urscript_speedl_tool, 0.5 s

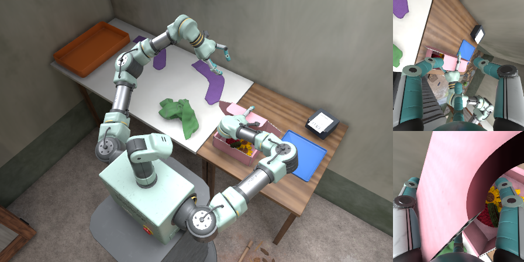R 205 1189 886, 42 69 59, -41 72 -56, 142, tips 0 -82 146, 71 41 147, -71 41 147. L 81 921 1003, 61 79 -5, 74 -54 40, 66, tips 0 41 147, 35 -21 147, -35 -21 147. Base. Camera 1345, -2 81 58, 100 2 0

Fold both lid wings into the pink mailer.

speedl(in_tool([0.003, -0.020, -0.016, -0.07, -0.01, 0.00]), a=5) # right
rq_move(0) # right
set_thumb([0.000, 0.000, 0.000]) # right
set_index([0.000, 0.000, 0.000]) # right
set_middle([0.000, 0.000, 0.000]) # right
speedl(in_tool([0.000, 0.000, 0.000, 0.00, 0.00, 0.00]), a=5) # left
rq_move(136) # left
set_thumb([0.000, 0.000, 0.000]) # left
set_index([0.000, 0.000, 0.000]) # left
set_middle([0.000, 0.000, 0.000]) # left
set_base([0.000, 0.000, 0.000])
